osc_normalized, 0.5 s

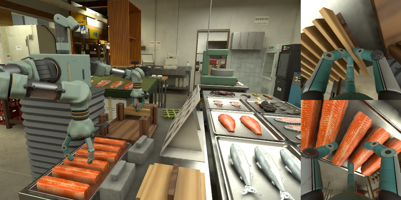R 360 -366 60, 0 0 -100, 0 -100 0, 70, tips 0 -44 147, 37 21 147, -37 21 147. L 379 242 67, 0 1 -100, 0 -100 -1, 4, tips 0 14 145, 6 -6 143, -6 -6 143. Base. Camera 743 -902 427, -23 94 -24, 97 24 1

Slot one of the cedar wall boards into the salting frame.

[0.000, 0.000, 0.000, 0.000, 0.000, 0.000, 0.01, 0.000, 0.000, 0.000, 0.000, 0.000, 0.000, 0.000, 0.000, 0.000, 0.060, -0.056, 0.457, -0.018, 0.009, 0.366, 0.79, 0.000, 0.000, 0.000, 0.000, 0.007, -0.003, -0.003, 0.010, -0.004, 0.000, 0.000, 0.000]
